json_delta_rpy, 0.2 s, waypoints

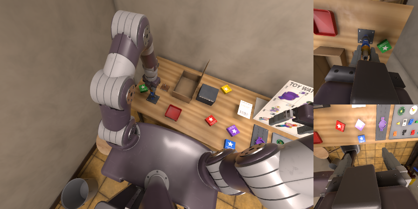R 307 -410 1151, 0 0 -100, 0 -100 0, 94. L 404 204 942, 0 0 -100, 20 98 0, 27. Base. Head 20 64. Camera 0 20 1634, 40 15 -90, 35 -94 0

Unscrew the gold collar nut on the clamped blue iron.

{"right": {"position": {"x": 0.0, "y": -0.2, "z": 0.1}, "rotation": {"roll": 0.0, "pitch": -0.1, "yaw": 0.0}}, "left": {"position": {"x": -0.9, "y": 0.6, "z": 0.2}, "rotation": {"roll": 0.2, "pitch": 0.0, "yaw": 1.0}, "grip": 0.00}, "base": {"forward": 0.0, "left": -0.1, "turn_left": 0.0}, "head": {"pan": -0.2, "tilt": 0.0}}
